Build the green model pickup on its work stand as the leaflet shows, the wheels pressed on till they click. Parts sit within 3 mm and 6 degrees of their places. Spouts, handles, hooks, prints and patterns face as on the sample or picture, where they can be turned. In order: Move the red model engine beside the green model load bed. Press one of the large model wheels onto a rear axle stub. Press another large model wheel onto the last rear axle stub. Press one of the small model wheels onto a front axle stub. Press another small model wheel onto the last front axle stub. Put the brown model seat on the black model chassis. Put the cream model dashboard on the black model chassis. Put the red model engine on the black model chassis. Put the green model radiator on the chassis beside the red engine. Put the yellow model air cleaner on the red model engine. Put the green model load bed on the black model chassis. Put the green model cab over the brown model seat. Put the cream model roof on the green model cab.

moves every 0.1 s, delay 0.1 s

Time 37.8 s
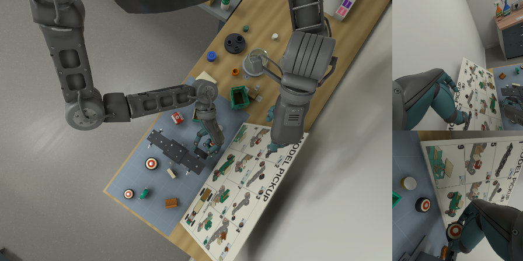C580 R509735272453560435582500442028t515516624i514573625m506545563r490543556e427679298 L547659277501600501501499600035t515488624i515419625m507456574r490460566e584679344

R500500500t500499500i499501500 L499500479500508500500e516486492
R501500502t500497500i499503500 L499500469500511500500e520479487
R502499504t500496500i499505500 L498500463500513500500e514480485
R507498510t500489499i500512499m500499505r500498504 L498499463499513500500e505485484
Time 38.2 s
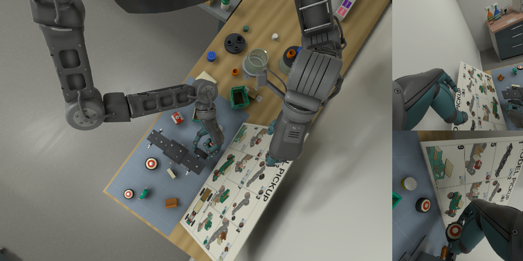C580 R509735272453560435581500442032t515513624i514576626m506545563r490543556e427679298 L546659267501600501513499599035t515488624i515419625m507456574r490460566e590674341

R509495514t500493500i501510500m500498507r500499505 L497499466499512501500
R505480510503499499500t500496500i501506500m500499509r500499505e500496495 L498500473499509501500
R495465501506498498500t500501500m500500506r500499505e484487487 L499500479499507500500
R475468491509496496500t500502500m500501505r500499505e461481486 L498500487
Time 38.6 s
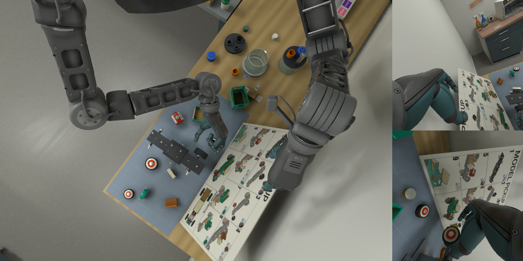C580 R512729276455562436582501443044t515506624i515586625m506543570r490542561e429679298 L546659254501600500528499596035t515488624i515419625m507456574r490460566e590669334

R459482488511495495500t500502500r500499504e441476490 L499500496500502500500
R450493487512494495500e433470495
R450498485513494494500r500499501
R450503485513494494500
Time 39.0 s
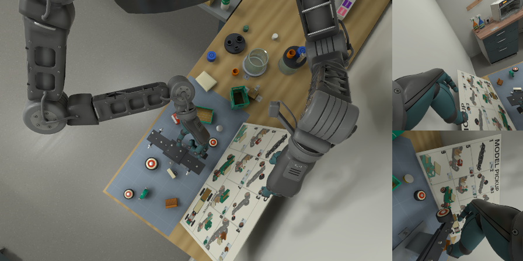C580 R493723271466576445587504451042t515508624i515586625m506544574r490541566e400666294 L545659252501600500531499595035t515488624i515419625m507456574r490460566e590667333

R450505485512494494500
R450507486512494494500
R451510486512494493500
R455518487511493493500
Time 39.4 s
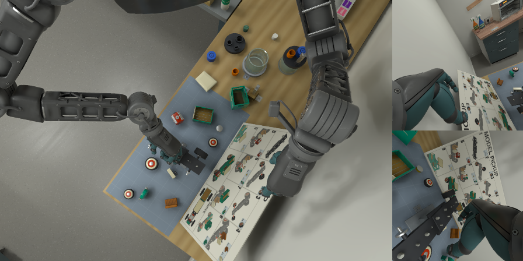C580 R474725266476586455591504459042t515508624i515586625m506544574r490540566e381652299 L545659252501600500531500595035t515488624i515419625m507456574r490460566e590667333

R461526488510493493500
R476535493508495494500e493491505
R491539498506497496500e505507498
R500535500503498498500
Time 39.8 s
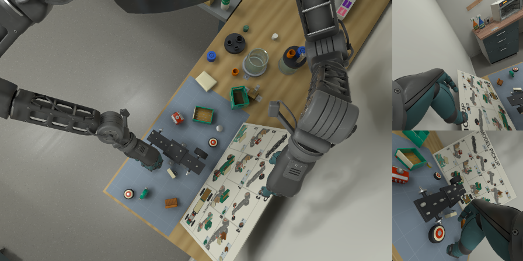C580 R461738262488593466594500467042t515508624i515586625m506544574r490540566e370642305 L545659252501600500531500595035t515488624i515419625m507456574r490460566e590667333

R501527500
R500515500
hold
hold
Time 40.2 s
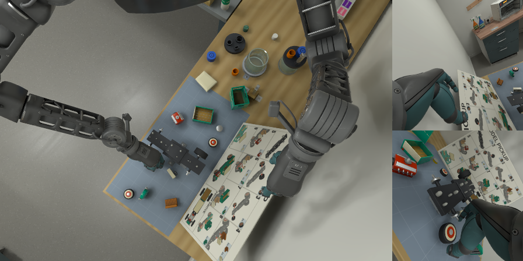C580 R461747262489594467595500468042t515508624i515586625m506544574r490540566e373648304 L545659252501600500531499595035t515488624i515419625m507456574r490460566e590667333

hold
R500507500
R501514500
R501516500
R501512499
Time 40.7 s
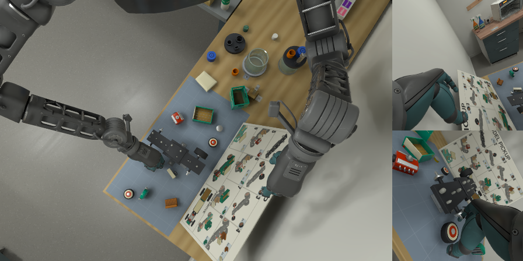C580 R461750262489594467595500468042t515508624i515586625m506544574r490540566e374650305 L545659252501600500531499595035t515488624i515419625m507456574r490460566e590667333

R499507500
hold
R500501500
hold
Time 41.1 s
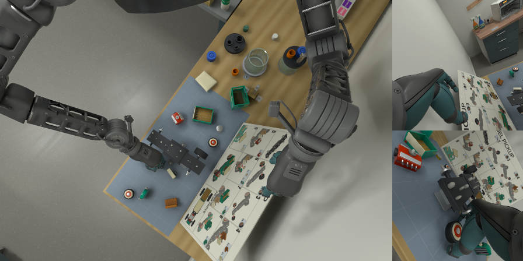C580 R462753262489594467595500468042t515508624i515586625m506544574r490540566e376652305 L545659252501600500531499595035t515488624i515419625m507456574r490460566e590667333

Rt500505500i500495500
Rt500499500i500488500
Rt500499500
Ri500489500
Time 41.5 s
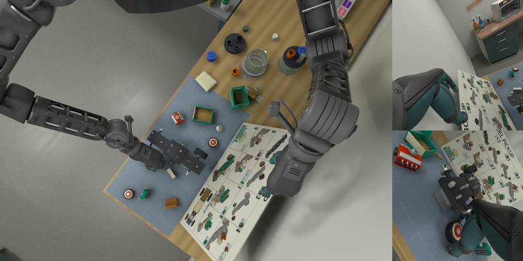C580 R462754262489594467595500468037t515510624i515581626m506544574r490540566e376652305 L545659252501600500531499595035t515488624i515419625m507456574r490460566e590667333

Rt500508500i501497500
Rt501516499i502492498m500500497r500500498
Rt501524497i502486496r500500497
Ri502483496m500500497
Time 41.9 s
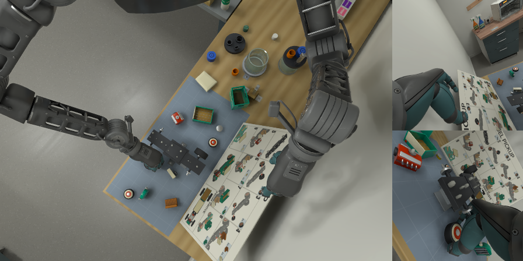C580 R462754262489594467595500468031t515513624i515574625m506544574r490540566e376652305 L545659252501600500531499595035t515488624i515419625m507456574r490460566e590667333

R500498500t501519497i502481496m500500497r500500497
R500490500501500499500m500500497r500500497
R500481499503501498500m500500497
R500480497508503496500m500500497r500500497
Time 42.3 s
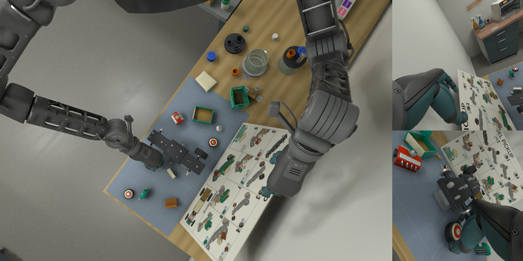C580 R462751262490594468595499468029t515515624i516573625m506544569r490540561e374649304 L545659252501600500531499595035t515488624i515419625m507456574r490460566e590667333

R501483495513506493500
R504486493515507492500t502519497m500500497r500501497
R506488490516507492500
R509490488517506493500m500500497r500501498
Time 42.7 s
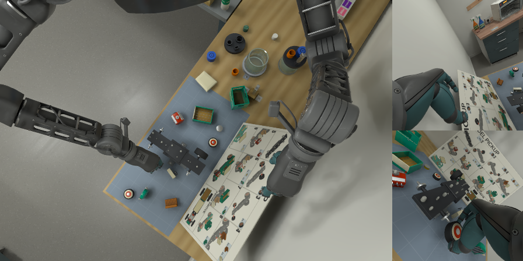C580 R463745261496599483592497461029t515515624i516573625m506544566r490540559e374644302 L545659252501600500531500595035t515488624i515419625m507456574r490460566e590667333

R510492488516506493500
R508495490513506495500
R506498494510504496500i501482496m500501499r500501499
R505498495509503497500
